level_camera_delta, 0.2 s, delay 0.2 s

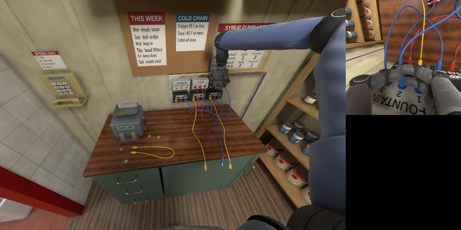R 379 451 860, 24 95 19, -96 25 -7, 0, tips 0 -15 159, 15 3 160, -15 13 161. Base. Camera 1602, 0 65 76, 100 0 0

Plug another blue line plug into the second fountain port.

R499500509500500500499t500519487i500485490m500483491 B500500500
